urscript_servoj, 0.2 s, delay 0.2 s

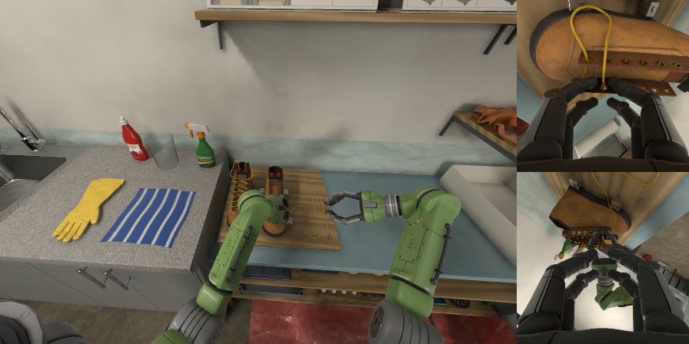R joints 30 -10 71 55 122 -144 -145, 523 -202 218, 30 81 -50, -83 -4 -56, 13, tips 18 -15 147, 18 15 147, -18 15 146, -18 -15 147. L joints -24 -2 37 86 36 -95 -128, 584 -54 116, 55 -39 -74, 82 9 57, 15, tips 18 15 147, 18 -16 146, -18 -15 147, -18 15 147. Torso joints 673. Base. Camera 116 13 727, 74 4 -67, 6 -100 1
servoj([0.5280, -0.1824, 1.2465, 0.9538, 2.1372, -2.5077, -2.5319]) # right
rq_move(228) # right
set_thumb([0.018, -0.015, 0.147]) # right
set_index([0.018, 0.015, 0.147]) # right
set_middle([-0.018, 0.015, 0.146]) # right
set_ring([-0.018, -0.015, 0.147]) # right
servoj([-0.4172, -0.0427, 0.6498, 1.5097, 0.6270, -1.6618, -2.2371]) # left
rq_move(224) # left
set_thumb([0.018, 0.015, 0.147]) # left
set_index([0.018, -0.016, 0.146]) # left
set_middle([-0.018, -0.015, 0.147]) # left
set_ring([-0.018, 0.015, 0.147]) # left
set_torso([0.673])
set_base([0.000, 0.000, 0.0000])

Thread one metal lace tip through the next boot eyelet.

servoj([0.5277, -0.1814, 1.2457, 0.9533, 2.1365, -2.5072, -2.5323]) # right
rq_move(227) # right
set_thumb([0.018, -0.014, 0.147]) # right
servoj([-0.5494, -0.0080, 0.7255, 1.4685, 0.4671, -1.8841, -2.0245]) # left
set_index([0.018, -0.016, 0.147]) # left
